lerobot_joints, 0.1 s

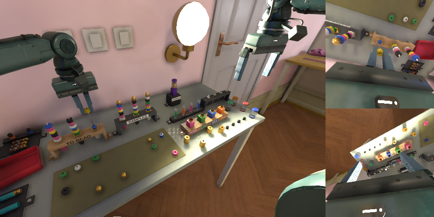R joints -23 126 27 82 -57 94 -171, 439 -445 1032, 0 0 -100, 0 100 0, 110. L joints 106 20 -100 67 105 -92 60, 562 117 924, 0 0 -100, -26 97 0, 17. Torso joints 265. Base. Camera 113 -26 1208, 77 -24 -59, -30 -96 0
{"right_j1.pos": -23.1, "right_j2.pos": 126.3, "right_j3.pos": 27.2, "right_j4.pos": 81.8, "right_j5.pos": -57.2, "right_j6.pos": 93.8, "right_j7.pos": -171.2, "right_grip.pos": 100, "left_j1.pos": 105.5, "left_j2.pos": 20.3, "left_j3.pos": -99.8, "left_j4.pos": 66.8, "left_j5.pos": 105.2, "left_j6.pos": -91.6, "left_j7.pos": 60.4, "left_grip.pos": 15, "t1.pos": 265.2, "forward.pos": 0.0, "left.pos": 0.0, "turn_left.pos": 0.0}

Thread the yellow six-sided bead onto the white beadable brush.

{"right_j1.pos": -23.2, "right_j2.pos": 126.3, "right_j3.pos": 27.2, "right_j4.pos": 81.8, "right_j5.pos": -57.2, "right_j6.pos": 93.8, "right_j7.pos": -171.2, "right_grip.pos": 100, "left_j1.pos": 103.3, "left_j2.pos": 20.9, "left_j3.pos": -100.8, "left_j4.pos": 68.3, "left_j5.pos": 103.8, "left_j6.pos": -88.8, "left_j7.pos": 61.1, "left_grip.pos": 0, "t1.pos": 265.2, "forward.pos": 0.0, "left.pos": 0.1, "turn_left.pos": 0.0}
